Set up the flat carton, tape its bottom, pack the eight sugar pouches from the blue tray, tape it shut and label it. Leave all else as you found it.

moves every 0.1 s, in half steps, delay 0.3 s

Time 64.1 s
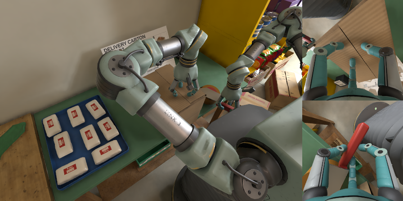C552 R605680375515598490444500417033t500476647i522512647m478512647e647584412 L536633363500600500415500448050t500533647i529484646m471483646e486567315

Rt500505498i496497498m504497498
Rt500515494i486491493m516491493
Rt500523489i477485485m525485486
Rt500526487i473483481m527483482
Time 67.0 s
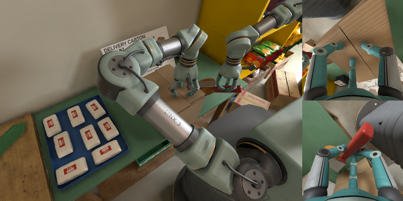C552 R593649384511599492444500417014t500476647i506508642m492508643e650566405 L536633363500600500415500447050t500533647i528483646m471484646e486567315

R431442543506500508500 Lt500501501
R431448545507500509500 Li501500501
R431456543508500507500
R433460544508500507500i500481495m505480490
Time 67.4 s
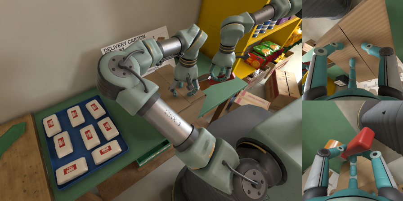C552 R583639390507600494444499417014t500476647i506508642m492507644e646561402 L536633363500600500415500448050t500533647i528483647m472483646e486567315

R436468541508500507500
R442472539506500508500 Li501500500
R450476533506500508500 Lt500501500
R459476526
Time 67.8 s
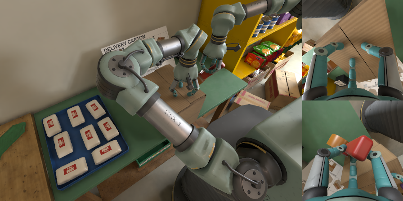C552 R572632398504600497444500417014t500476647i505508642m491507644e640559400 L536633363500600500415500447050t500533647i528483647m472483646e486567315

R467476520
R473476516t500530483i501482496m506481490
R481480512
R489486507504500501500 Lm500501500
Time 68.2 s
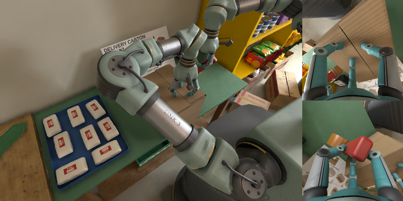C552 R564629403501600499444499417014t500476647i505508642m491507644e634559399 L536633363500600500415500447050t500533647i528483646m472483646e486567315

hold
hold
hold
R506494506508488494500
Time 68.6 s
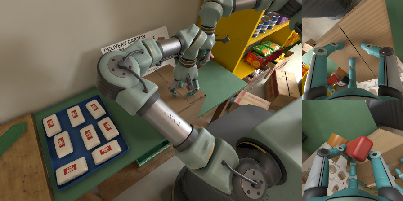C552 R561627405501600499444500417014t500476647i505508642m491507644e630558398 L536633363500600500415500447050t500533647i528483646m472483646e486567315

R511494517515476486500
R515494524522464480500 Li501500501
R516494527523458476500
R517494525523456476500i502482496
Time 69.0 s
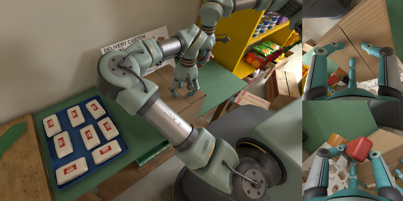C552 R561627406502600501446502416014t500476647i505508642m491507644e630558398 L536633363500600500415500447050t500534647i528483646m472484646e486567315

R517494525523456476500 Lt500500499
R517494525523456476500
R516494527523456476500
R515496524521456478500
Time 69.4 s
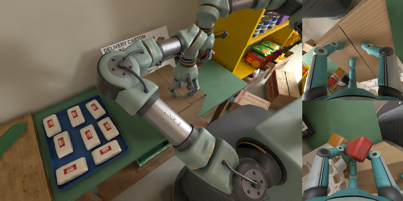C552 R563627410512598514467517407014t500476647i505508642m491507644e626555395 L536633363500600500415500447050t500534647i528483647m472484646e486567315

R515496524521456478500
R515496524520454480500 Lt500499501
R515496524520454480500
R513496524518454479500
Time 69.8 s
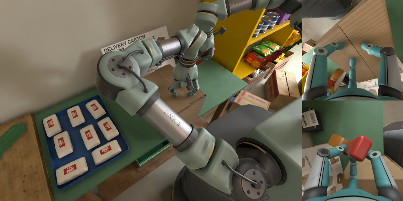C552 R566627415519594528492530405014t500476647i506508642m492507644e623552391 L536633363500600500415500447050t500534646i528483647m472484646e486567315

R513496524518454479500 Li502501500
R511496523518454479500t500527486i484487486m517487485
R511496523518454479500
R512498521517452481500
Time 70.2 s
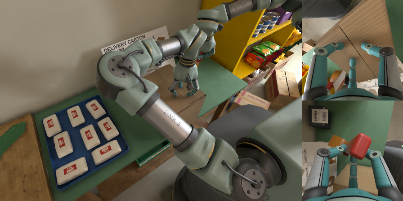C552 R568627420521588542519538410014t500476647i506508643m492508643e622550389 L536633363500600500415500447050t500533647i528483647m472484646e486567315

R512498521517452481500
R512496521515452482500e517500506
R512496521515452482500m514485487e519504511
R510498520515452482500 Lm500499500
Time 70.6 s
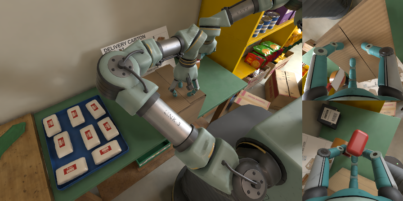C552 R569627424518581556549542423014t500476647i505509642m495509642e622548387 L536633363500600500415500447050t500533647i529483646m472484646e486567315

R509498522515452482500e527510518
R507498522515452482500e530514523
R507498522515452482500
R507498522514452484500 Lt500499500
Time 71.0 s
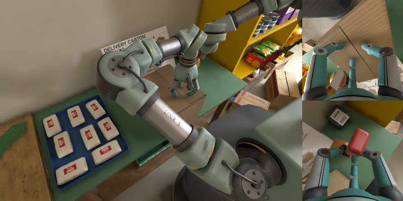C552 R570627428512576564568541439014t500476647i506509642m495509642e625547388 L536633363500600500415500447050t500533647i529483646m472484646e486567315

R506498519514450484500e539514520
R506498519514450484500e546520527
R504500518512450483500
R503500520512450483500 Li501501501
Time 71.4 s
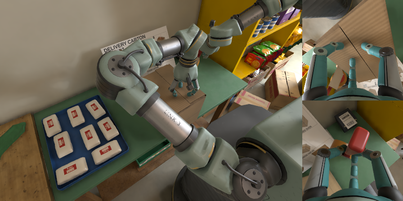C552 R571627432501570571585537462014t500476647i506509642m495509642e630549391 L536633363500600500415500447050t500533647i529483646m472483646e486567315

R503500520512450485500
R503498520514450486500
R501498520514450486500t500526487e556530527
R500498519514450486500e558534527 Lt500498500
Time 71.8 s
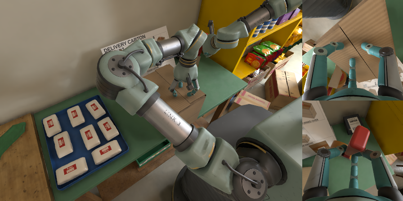C552 R571628435488566574595530489014t500477647i505509642m495509642e637551394 L536633363500600500415500447050t500533647i529484647m472483646e486567315

R500500519512450485500e563546531
R498500518512450485500e566548530
R498498518514450486500e568554531
R498498518514450486500e566556530
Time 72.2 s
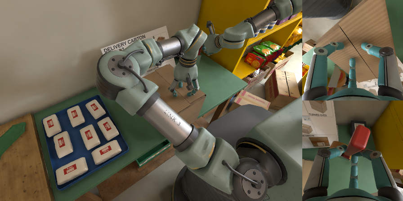C552 R571628439474563573596521516014t500477647i505509642m495510642e645554397 L536633363500600500415500447050t500533647i529484647m472483646e486567315

R496498518513450488500e565558527 Li502501500
R497498516510454489500e558556523
R495498513510458491500e547548517
R497496509507468492500e534536512
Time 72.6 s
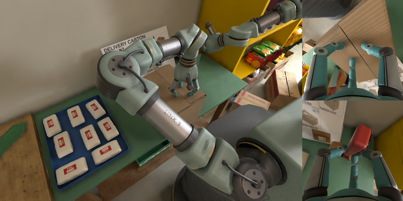C552 R570628442460561568590511543014t500477647i505509642m495509642e656561402 L536633363500600500415500447050t500533647i529484647m472483646e486567315

R498496506506478494500e523526508 Lt500498499
R499496502503486497500
hold
Lt500499500
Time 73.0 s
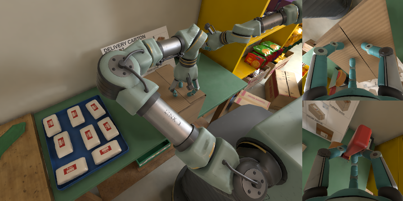C552 R569629444450561561579504561014t500477647i505509642m495509642e664568405 L536633363500600500415500447050t500533647i529484646m472483646e486567315

hold
Li501500501
Lm499500501
hold
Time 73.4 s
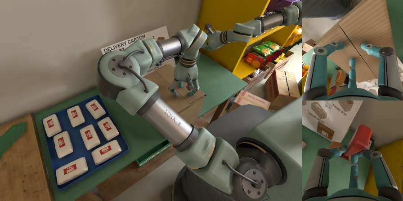C552 R568629444447561560576502565014t500477647i505509642m495509642e666570405 L536633363500600500415500447050t500532646i529484646m472483646e486567315

R501498498
R501502498
R501506498 Lt500500501
R501508496 Li501499500
R499508496 Lm500500499
R499508496
R501494498 L501498498t500501500
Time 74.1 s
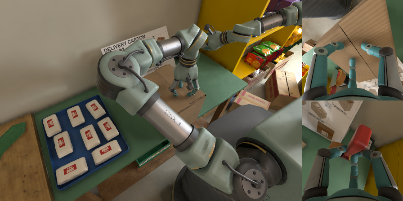C552 R568630445447561560576502565014t500477647i505509642m495510642e666570405 L536633363500600500415500447050t500532647i529484647m472483647e486567315

Rm513485488
Lm500500501
hold
Lt500500499
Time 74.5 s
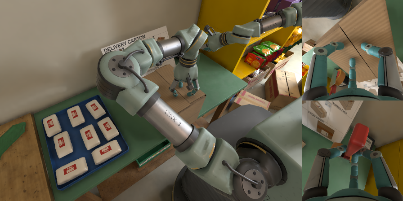C552 R568631444448561560576502565014t500477647i506509642m496510641e666571406 L536633363500600500415500447050t500532647i529484646m472483646e486567315

R499494496 Li501498501
R500494494
R507496487501502498500
R511498481
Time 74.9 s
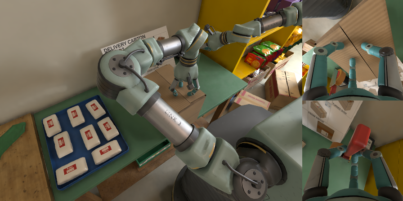C552 R568630445448561560576502565014t500477647i506509642m495510641e666571405 L536632363500600500415500447050t500533646i529484646m472483647e486567315

R518498474501504496500
R521498471 Lt500500501
R524498468499502497500 Lm499500500
R527500465497502497500
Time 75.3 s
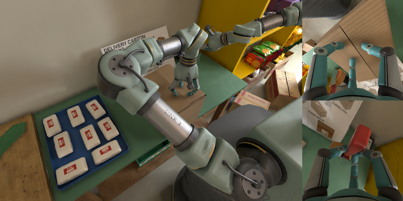C552 R569630443448561560577501564014t500477647i506509642m495510641e666570405 L536632363500600500415500447050t500533646i529484647m472483647e486567315

R529502460495500496500
R533504455493500495500
R536506451491500495500e524504494
R540508448489500494500e527510495 Li501498500
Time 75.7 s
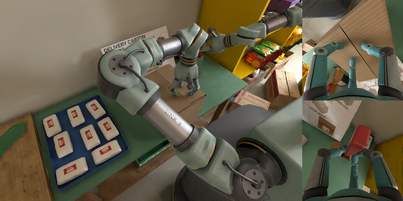C552 R573630439450562561577500563014t500477647i506509642m495510641e668569404 L536632363500600500415500447050t500533647i529484647m471483647e486567315

R543514445488500492500 Lm500500499
R546518442486500491500m513485488
R547524438485500488500
R550528437483500488500 Lm500500501
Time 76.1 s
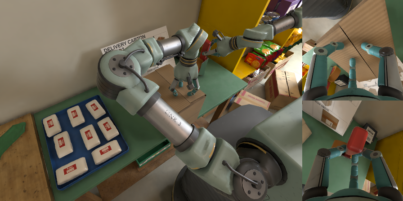C552 R579632431452566558577500563014t500477647i506509642m496510641e672569403 L536632363500600500415500447050t500533647i529484647m471483647e486567315

R550536437481500487500 Lt500499500i501498501m500500501
R550544437480502484500
R549550439478502484500
R547556440476500483500t500527486m509485490e510528508
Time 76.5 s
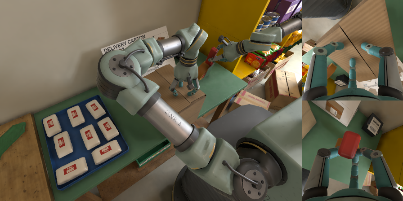C552 R586636422457573553577499564015t500476647i508509642m498510641e677569402 L536632363500600500415500447050t500533647i529484646m471483646e486567315

R544562441473500482500m507485492e509534512
R544568443471500481500i477487485m504485493
R540576448469502478500i475488484m501485495
R538584452468502478500i471489483m498486497
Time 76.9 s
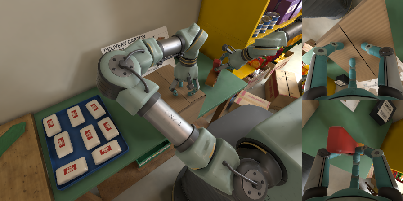C552 R594644413464581546577499563018t500476647i513507643m504510637e679570401 L536632363500600500415500448050t500533647i529483647m471483647e486567315

R536598458464502476500i470485482m497486499e488558528
R538610460462502476500t500523489m492488504e487570531
R527604471464500481500t500512494i476486485m493495505e487570529 Lt500501501
R521582478474500484500t500507498i486489491m494500507 Li502500501
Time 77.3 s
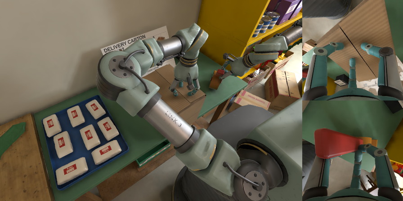C552 R599652405472588538577497564025t500481645i522514647m515506628e678573403 L536632363500600501415500448050t500532646i528482647m471483647e486567315

R514562479481500487500t500510496i484488489m497499505
R507540486t500498506i507500506m482508517 Lt500501500
R495478502505500504500t500502505i505499505m483508516 L499498496500500500500
Rt500502504i503498504m485507515
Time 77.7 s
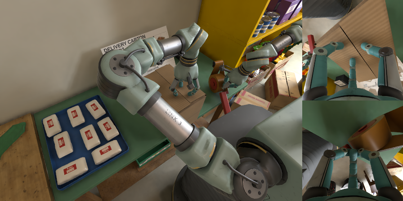C552 R605668400483596522577500563000t500494641i503505641m511496630e676583407 L536632364500600500415500447050t500533647i529483647m472484647e486567315

Ri500495501m488505511 Lt500501500
Ri496493499m489504510 Li501500500
Rt500507496i495492496m489503506
Rt500506497i497494497m488504507
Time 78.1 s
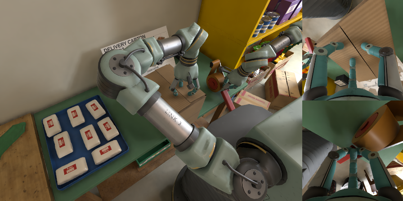C552 R604668400483596522577500563003t500492648i508509648m508498638e676584408 L536632363500600500415500447050t500533647i529483647m472484647e486567315

Rt500507496i496493496m488504506
R497496497t500507496i495493495m490503506
R484494490503508491500t500504497i497494496m487504507 L499504497
R470490483507520479500t500497498i502497498m482507508 L497508497
R456488480510528467500t500492499i506499499m478510509 L498510495
R447486483511532464500t500492499i506500499m478510509 L496512494
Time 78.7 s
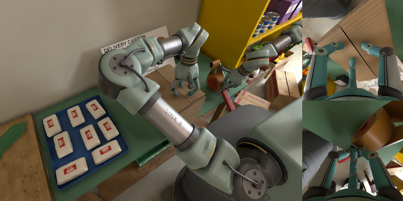C552 R604667401482596522577500563003t500492648i508509648m508498638e676583407 L536632363500600500415500447050t500533647i528483647m472484647e486566315

R443488499513532464500i504499500 L498512495
R442490513511528468500i502500500 L498512495
R442492530513526471500i501500500 Lm499499500
R443492539512524472500
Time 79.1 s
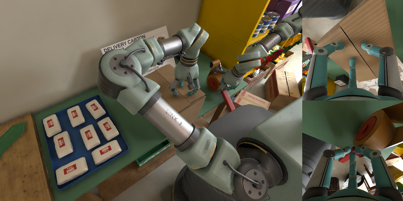C552 R599666399497596527583487554012t500485647i512508647m490506645e657578410 L536632363500600500415500447050t500533647i528484646m472484647e486567315

R454494541511522476500
R467494539509518480500 L499506496
R491496531507512487500 Li502500501
R514496526
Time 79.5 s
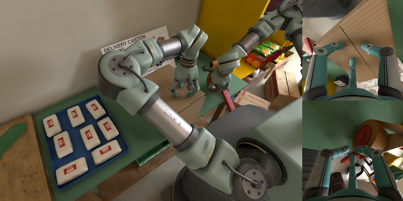C552 R591665402518593532587469539018t500483646i514508647m485508647e636574408 L536633363500600500415500447050t500533646i528483646m472484646e486567315

R529496521
R534494518
R533492516
R533492514
